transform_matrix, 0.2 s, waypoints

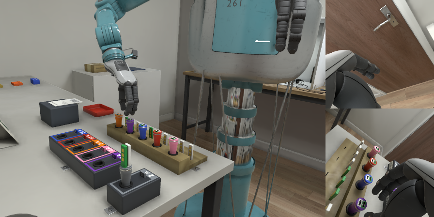R 358 -283 110, 0 -1 -100, 61 79 -1, 32, tips 15 24 124, 24 70 125, 6 71 125. L 464 92 310, 0 0 -100, -100 0 0, 96, tips 15 12 123, 21 -106 124, 4 -106 125. Base. Camera 947 70 313, -89 -36 -28, -39 92 4
right matrix: -0.790 0.613 0.000 0.358 0.613 0.790 -0.006 -0.283 -0.004 -0.005 -1.000 0.110; gripper: 0.032; thumb: 0.015 0.024 0.124; index: 0.024 0.070 0.125; middle: 0.006 0.071 0.125
left matrix: 0.000 -1.000 0.000 0.464 -1.000 0.000 0.000 0.092 0.000 0.000 -1.000 0.310; gripper: 0.096; thumb: 0.015 0.012 0.123; index: 0.021 -0.106 0.124; middle: 0.004 -0.106 0.125
base: 0.000 0.000 0.000

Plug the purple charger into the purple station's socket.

right matrix: -0.854 0.520 0.001 0.354 0.520 0.854 -0.006 -0.278 -0.004 -0.005 -1.000 0.104; thumb: 0.015 0.023 0.123; middle: 0.006 0.070 0.125
left matrix: 0.000 -1.000 -0.001 0.464 -1.000 0.000 0.000 0.092 0.000 0.001 -1.000 0.310
